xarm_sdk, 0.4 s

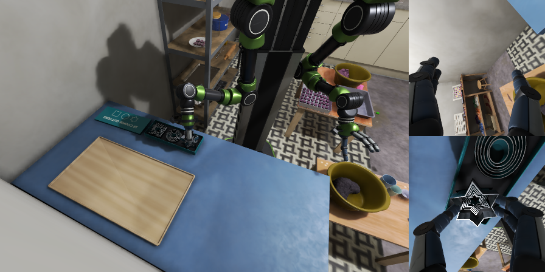R 249 -467 866, 0 0 -100, -100 -9 0, 62, tips 0 -40 145, 12 39 146, -12 39 146. L 421 274 941, 94 14 -32, -31 -5 -95, 126, tips 0 75 145, 12 -74 147, -12 -74 147. Base. Camera 869 -416 1612, -64 3 -77, 2 100 1
right.set_servo_cartesian([249.1, -467.4, 866.2, -180.0, 0.0, -84.7])
right.set_gripper_position(416)
right.move_thumb(0.0, -39.7, 145.2)
right.move_index(11.5, 39.4, 146.4)
right.move_middle(-11.5, 38.8, 146.5)
left.set_servo_cartesian([421.4, 273.6, 941.1, -108.5, 0.0, -81.5])
left.set_gripper_position(850)
left.move_thumb(0.0, 75.2, 145.4)
left.move_index(11.5, -74.1, 146.5)
left.move_middle(-11.5, -74.1, 146.5)
base.move(0.0, 0.0, 0.0)

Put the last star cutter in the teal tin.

right.set_servo_cartesian([251.1, -464.2, 846.4, -180.0, 0.0, -85.2])
right.set_gripper_position(315)
right.move_thumb(0.0, -32.7, 144.4)
right.move_index(11.5, 33.8, 145.7)
right.move_middle(-11.5, 33.3, 146.5)
left.set_servo_cartesian([421.2, 273.7, 941.1, -108.5, 0.0, -81.5])
base.move(-0.1, -0.1, 0.0)
